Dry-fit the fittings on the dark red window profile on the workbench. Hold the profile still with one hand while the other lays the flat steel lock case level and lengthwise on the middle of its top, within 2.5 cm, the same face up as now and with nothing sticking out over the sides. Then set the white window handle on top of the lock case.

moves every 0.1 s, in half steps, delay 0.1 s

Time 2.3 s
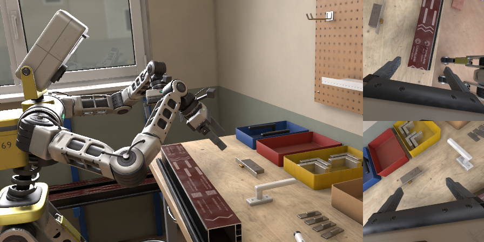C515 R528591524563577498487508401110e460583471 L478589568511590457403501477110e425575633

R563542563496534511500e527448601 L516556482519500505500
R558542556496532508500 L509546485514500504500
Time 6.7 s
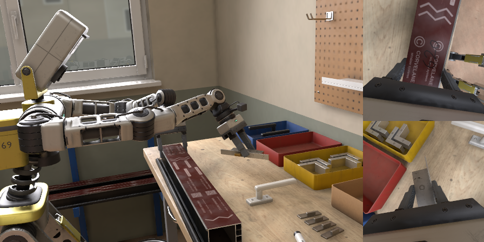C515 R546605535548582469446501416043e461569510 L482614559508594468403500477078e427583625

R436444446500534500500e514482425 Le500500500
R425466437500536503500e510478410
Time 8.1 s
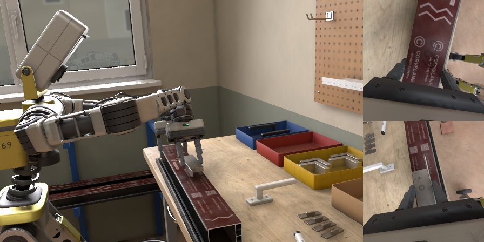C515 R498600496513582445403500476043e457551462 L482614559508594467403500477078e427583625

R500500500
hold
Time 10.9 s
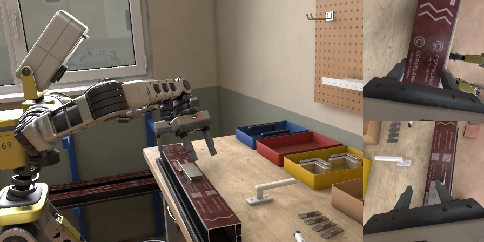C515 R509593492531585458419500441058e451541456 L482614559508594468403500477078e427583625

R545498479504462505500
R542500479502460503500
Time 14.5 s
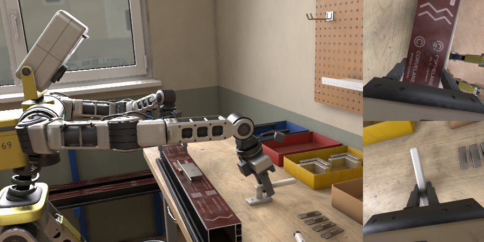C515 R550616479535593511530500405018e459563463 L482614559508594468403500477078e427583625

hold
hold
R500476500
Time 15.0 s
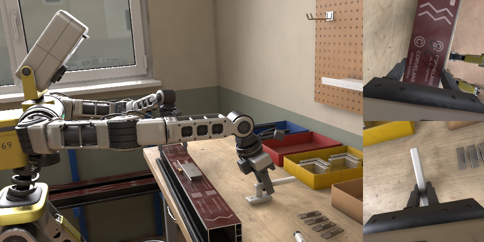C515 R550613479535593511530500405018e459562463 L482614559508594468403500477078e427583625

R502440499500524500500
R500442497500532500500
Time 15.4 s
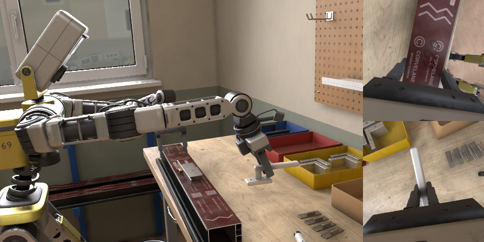C515 R550601478537593505512500401018e459556464 L482614559508594468403500477078e427583625

R479450506500538500500
R469458509500538500500
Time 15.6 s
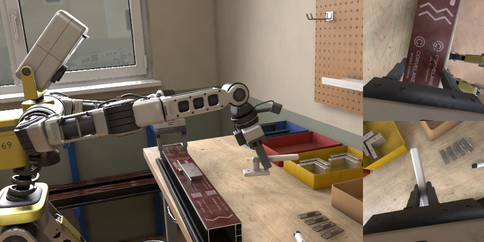C515 R548595479537593499498500400018e458553464 L482614559508594468403500477078e427583625

R460468514500538500500e485464481
R451478516500538500500
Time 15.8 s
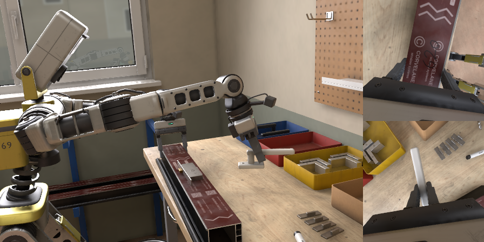C515 R545591480537593494483500401018e457550462 L482614559508594468403500477078e427583625

R447484517501540502500
R448490518501540502500
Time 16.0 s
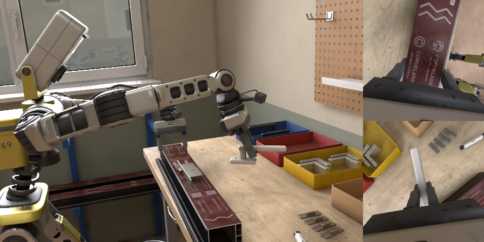C515 R539589482536593489470500405018e455546460 L482614559508594468403500477078e427583625

R447494520501538502500
R447498520500538500500
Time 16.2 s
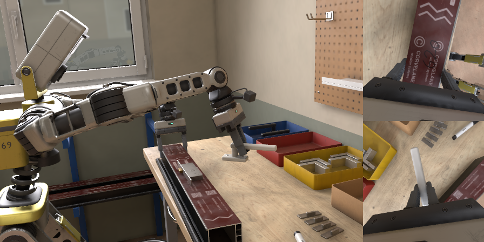C515 R534588484533593484456500410018e453544458 L482614559508594468403500477078e427583625

R445498518500538500500
R445498521501538502500
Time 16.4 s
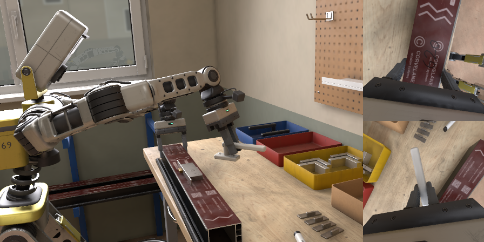C515 R528588486531593479444500417018e452542457 L482614559508594468403500477078e427583625

R447500520501540502500
R445500521498540501500
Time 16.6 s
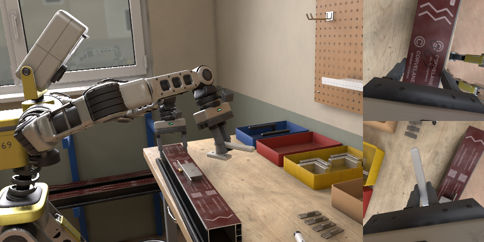C515 R522587488528593475433501426018e451541456 L482614559508594468403500477078e427583625

R444500519498538501500
R444502519501538502500
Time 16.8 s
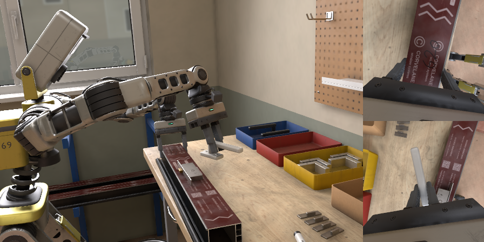C515 R516587490524593471422500437018e451540456 L482614559508594468403500477078e427583625

R447506520501538502500
R446508522500538500500e499488508
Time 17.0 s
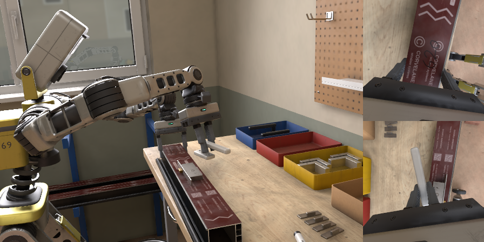C515 R510588492519593468414500448018e450539456 L482614559508594468403500477078e427583625

R448510521500538500500
R456518515500534500500
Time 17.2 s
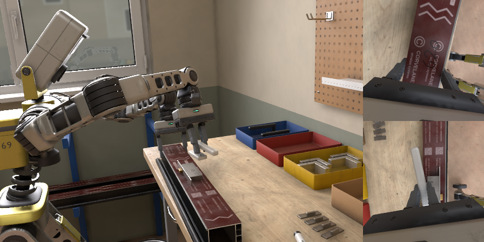C515 R504589494515593466408500461018e450538457 L482614559508594468403500477078e427583625

R467524511500526500500
R482518507500514500500
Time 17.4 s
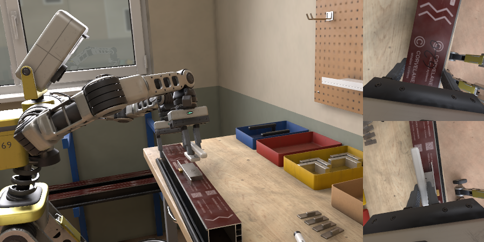C515 R500591496511593464404500472018e451538458 L482614559508594468403500477078e427583625

R494506502501506502500
hold
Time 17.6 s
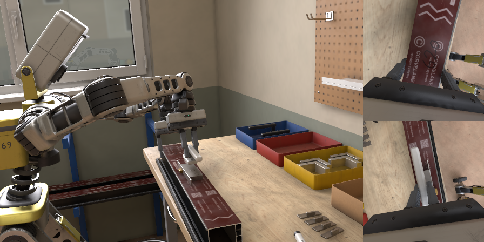C515 R498593496509593464403500476018e451539458 L482614559508594468403500477078e427583625

hold
R498508501500498500500
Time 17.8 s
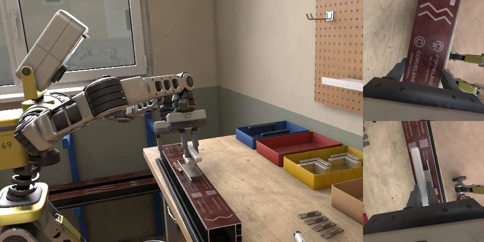C515 R498593496508593464403500477018e451539458 L482614559508594468403500477078e427583625

R497518502
R498522501500498500500
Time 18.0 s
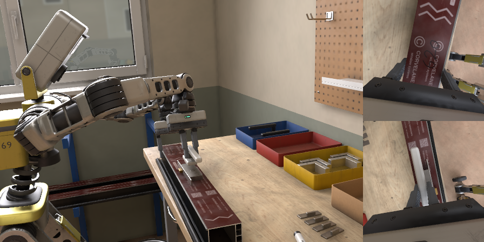C515 R498594496509593464403500476018e451539458 L482614559508594468403500477078e427583625

R500518500
R500512500
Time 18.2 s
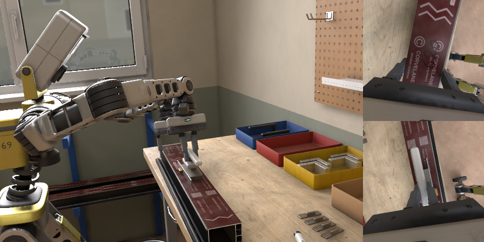C515 R498596496509593464403500475018e451540458 L482614559508594468403500477078e427583625

R500508500
R500504500
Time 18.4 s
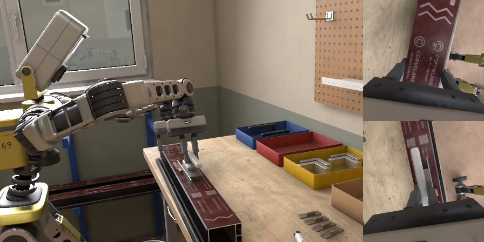C515 R498598496509593465403500475018e452540458 L482614559508594468403500477078e427583625

hold
hold
R500502500500500500537 L499498498500500500532
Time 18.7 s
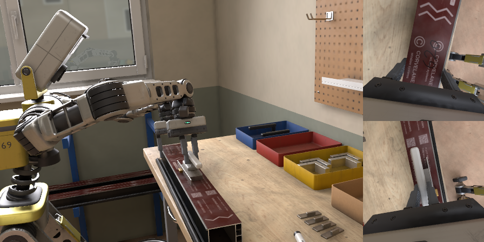C515 R498598497509593464403500475018e452541458 L482614559508594468403500476078e427583625

hold
hold
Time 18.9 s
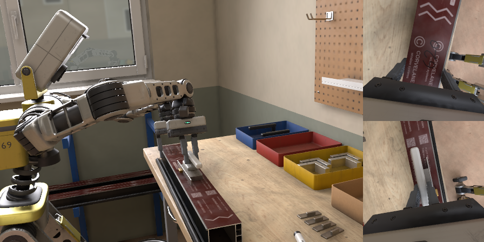C515 R498598497509593464403500475032e452541458 L482614559508594468403500476078e427583625

hold
R499486506 L501490504
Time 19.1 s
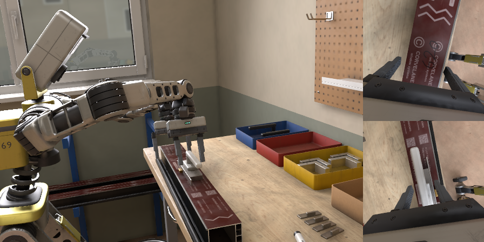C515 R498598496509593464403500475055e452541458 L481614559508594468403500477110e427583625

R496462514 L499472511
R495436522 L497450518
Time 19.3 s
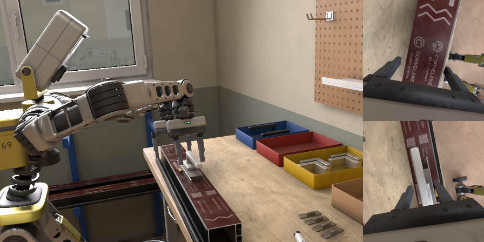C515 R498597497509593464403500475055e452540458 L481613559508594468403500477110e427583625

R492416529 L493434523
R492410532e489450534 L494428525
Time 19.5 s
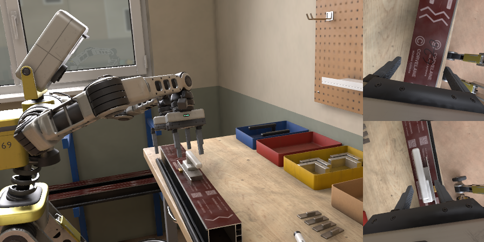C515 R497591499509593464403500475055e451538460 L481608561508594468403500476110e427580626

R491416530e484444538 L495434522
R494428525e486456534 L495444519
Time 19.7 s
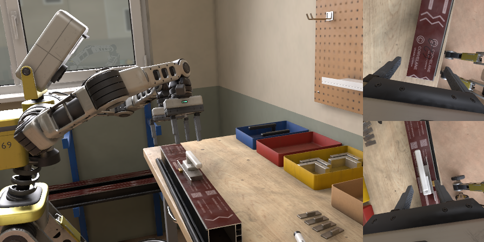C515 R497581502509593465403500475055e450533463 L480600564508594468403500476110e427576627

R495444519e488468527 L497456515
R497464512e492476519 L497470510
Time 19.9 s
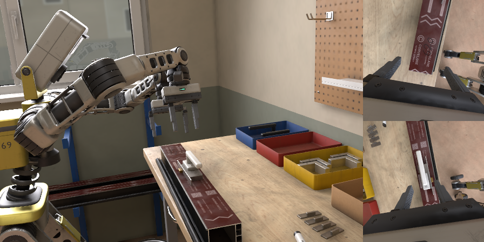C515 R496573505509593464403500475055e449528467 L480594566508594468403500476110e427573628

R499484506
L500498500
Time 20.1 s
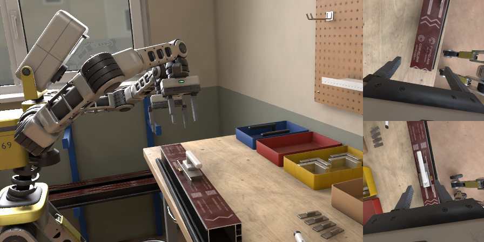C515 R495568507509593464403500475055e448525469 L480590567508594468403500476110e427571628

hold
hold
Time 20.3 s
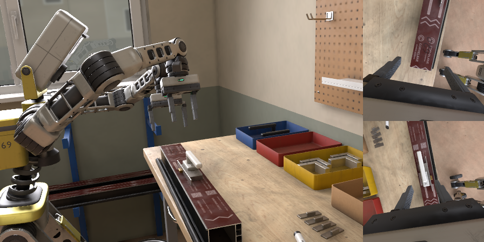C515 R495568507509593464403500475055e448525469 L479590567508594468403500476110e427571628

hold
hold
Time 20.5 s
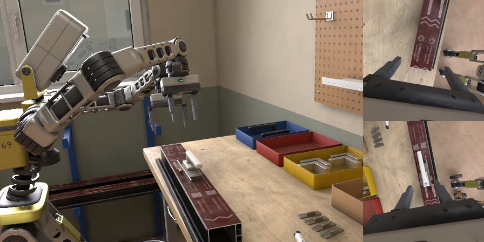C515 R495568507509593464403500475055e448525469 L480590567508594468403500476110e427571628

hold
hold
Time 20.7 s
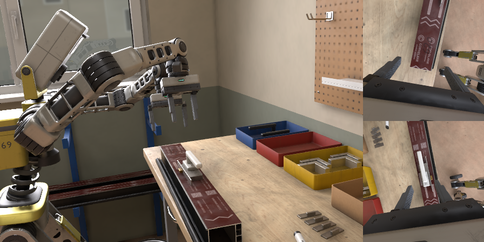C515 R495568507509593464403500475055e448525469 L480590567508594468403500476110e427571628

hold
hold
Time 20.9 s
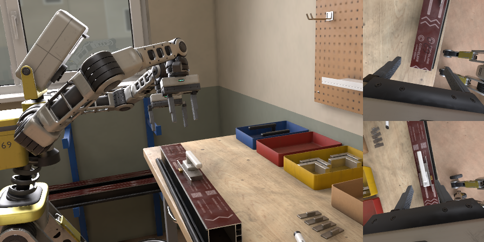C515 R495568507509593464403500475055e448525469 L480590567508594468403500476110e427571628

hold
hold
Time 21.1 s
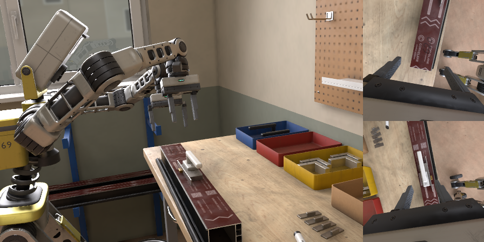C515 R495568507509593464403500475055e448525469 L480590567508594468403500476110e427571628

done
